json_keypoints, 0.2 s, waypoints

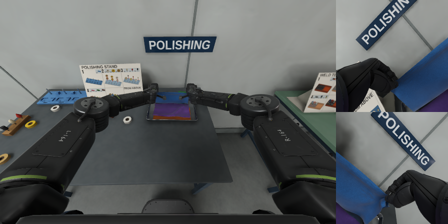R 768 -141 132, 50 -1 -87, 87 -3 50, 0, tips 13 28 104, 19 39 104, 4 38 106, -11 38 102, -23 40 92. L 771 79 132, 50 -1 -87, -87 2 -50, 0, tips 14 -34 103, 18 -45 105, 4 -44 105, -11 -39 102, -23 -41 92. Base. Head 0 48. Camera 136 -1 628, 67 0 -75, 0 -100 0
{"right": {"points": [708.2, -140.5, 236.4, 759.4, -141.0, 127.4, 776.8, -141.6, 137.4], "thumb": [13.1, 28.4, 104.0], "index": [18.7, 39.1, 104.3], "middle": [4.2, 38.0, 105.6], "ring": [-10.7, 38.5, 102.3], "little": [-23.3, 39.6, 92.1]}, "left": {"points": [710.8, 80.9, 236.1, 762.2, 79.7, 127.2, 779.5, 79.2, 137.2], "thumb": [13.8, -33.8, 103.4], "index": [18.2, -45.3, 105.3], "middle": [3.7, -44.2, 104.6], "ring": [-10.7, -39.2, 102.3], "little": [-23.3, -40.9, 91.8]}, "base": [0.0, 0.0, 0.000], "head": [-0.001, 0.838]}

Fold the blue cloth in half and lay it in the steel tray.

{"right": {"points": [682.4, -140.9, 216.2, 733.6, -141.7, 107.2, 751.0, -142.3, 117.1], "thumb": [13.5, 39.5, 100.3], "index": [17.0, 32.3, 101.2], "middle": [4.1, 35.2, 103.8]}, "left": {"points": [686.6, 82.4, 215.9, 738.0, 81.3, 107.0, 755.3, 80.9, 117.0], "thumb": [13.8, -41.5, 100.3], "index": [17.3, -38.0, 102.4], "middle": [3.6, -42.7, 103.8]}}
